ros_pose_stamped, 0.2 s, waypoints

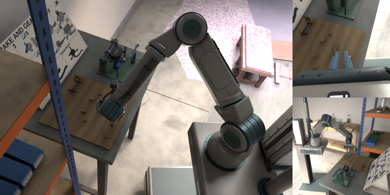R 500 -193 931, 1 -59 -81, -100 -3 1, 13. Base. Camera 512 424 1861, -14 -58 -80, -99 4 14
pose: {position: {x: 0.5004, y: -0.1928, z: 0.9314}, orientation: {x: 0.684, y: -0.661, z: 0.218, w: 0.219}}
gripper: {position: 0.0134}
base: {forward: 0.0000, left: 0.0000, turn_left: 0.000}

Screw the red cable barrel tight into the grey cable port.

pose: {position: {x: 0.4688, y: -0.1631, z: 0.9311}, orientation: {x: 0.693, y: -0.602, z: 0.305, w: 0.253}}
base: {forward: 0.0001, left: 0.0000, turn_left: 0.001}
